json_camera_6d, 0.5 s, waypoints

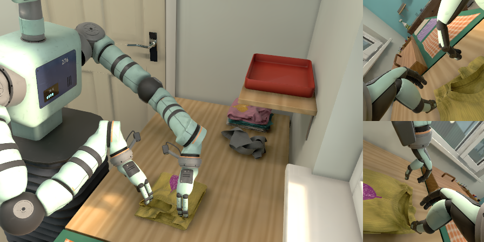R -111 213 888, 13 81 57, 58 40 -70, 40, tips 12 13 104, 18 65 105, 4 66 105. L 8 241 862, 3 86 51, 13 -51 85, 40, tips 13 -13 104, 18 -66 105, 3 -66 105. Base. Camera 723, 2 -85 -52
{"right": {"position": [-0.111, 0.213, 0.888], "rotation": [0.801, -0.428, 0.419, 0.585, 0.405, -0.703], "gripper": 0.040, "thumb": [0.012, 0.013, 0.104], "index": [0.018, 0.065, 0.105], "middle": [0.004, 0.066, 0.105]}, "left": {"position": [0.008, 0.241, 0.862], "rotation": [-0.990, -0.039, 0.132, 0.133, -0.510, 0.850], "gripper": 0.040, "thumb": [0.013, -0.013, 0.104], "index": [0.018, -0.066, 0.105], "middle": [0.003, -0.066, 0.105]}, "base": [0.000, 0.000, 0.000]}

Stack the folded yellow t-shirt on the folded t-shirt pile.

{"right": {"position": [-0.109, 0.230, 0.907], "rotation": [0.964, -0.262, -0.054, 0.093, 0.518, -0.851], "gripper": 0.040, "thumb": [0.012, 0.014, 0.105], "index": [0.018, 0.065, 0.105], "middle": [0.004, 0.065, 0.105]}, "left": {"position": [0.007, 0.251, 0.876], "rotation": [-0.991, -0.077, 0.111, 0.135, -0.507, 0.851], "gripper": 0.039, "thumb": [0.013, -0.013, 0.104], "index": [0.018, -0.065, 0.105], "middle": [0.003, -0.065, 0.105]}, "base": [0.000, 0.000, 0.000]}
